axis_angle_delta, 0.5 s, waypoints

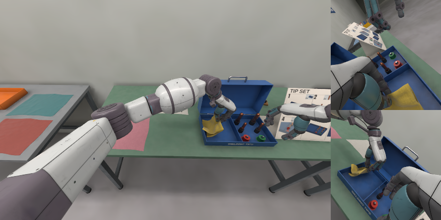R 530 -485 212, 0 0 -100, 95 30 0, 55, tips 21 20 153, 30 95 154, 6 96 155. L 680 -319 107, 1 0 -100, 0 100 0, 0, tips 21 -44 153, 28 -64 154, 6 -61 154. Base. Head 0 44. Camera 198 0 646, 72 0 -69, 0 -100 0

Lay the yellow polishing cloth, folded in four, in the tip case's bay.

right position: 0.0 0.0 0.0; gripper: 5.6; thumb: 0.0 0.0 0.0; middle: 0.0 0.0 0.0
left position: -0.1 -3.1 -2.7; rotation: -0.62 -0.78 0.00 0.2; thumb: 0.3 -2.4 -0.9; index: 0.0 1.6 -0.7; middle: 0.1 0.8 -0.5
base: 0.0 0.0 0.0
